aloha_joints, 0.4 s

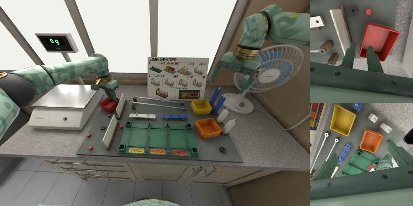R joints 122 43 -113 82 -104 109 -136, 522 -293 276, 0 1 -100, -69 -72 0, 110. L joints 95 34 -100 62 126 -99 36, 587 281 121, -1 -1 -100, 37 93 -1, 26. Torso joints 401. Base. Camera 128 4 532, 72 3 -70, 4 -100 0
[1.654, 0.588, -1.741, 1.079, 2.197, -1.721, 0.633, 0.23, 2.133, 0.753, -1.976, 1.433, -1.822, 1.901, -2.380, 1.00, 0.401, 0.000, 0.000, 0.000]

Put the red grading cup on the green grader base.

[1.593, 0.568, -1.731, 1.041, 2.133, -1.653, 0.583, 0.23, 2.134, 0.752, -1.976, 1.434, -1.823, 1.901, -2.382, 1.00, 0.401, 0.000, 0.000, 0.000]
